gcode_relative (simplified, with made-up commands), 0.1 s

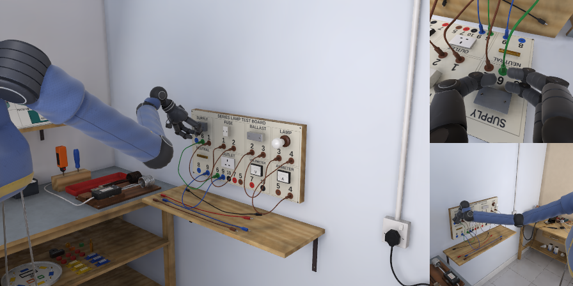R 1061 -326 1121, 47 -45 -76, 44 86 -25, 16, tips 0 -20 159, 15 19 160, -15 18 160. Base. Camera -831 -1059 1577, 92 31 -24, 32 -95 -1

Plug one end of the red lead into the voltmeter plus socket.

G91 G1 X-16.1 Y1.0 Z5.3 A0.3 B-0.1 C-0.4 S16.7
M100 (base) -0.3 0.1 0.0
